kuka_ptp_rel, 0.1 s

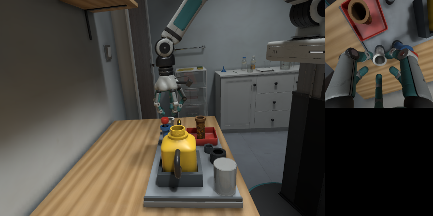R joints 8 50 91 0 40 0, 636 -75 160, -1 0 -100, 99 -13 -1, 57, tips 0 -37 146, 35 -11 146, 21 30 146, -22 30 146, -35 -11 146. Torso joints 814. Camera 803 677 415, -17 -94 -30, -97 21 -9

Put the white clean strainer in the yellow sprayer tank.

PTP_REL {A1 0.05, A2 0.13, A3 -0.14, A4 0.00, A5 0.00, A6 -0.05}
GRIP(57.0)
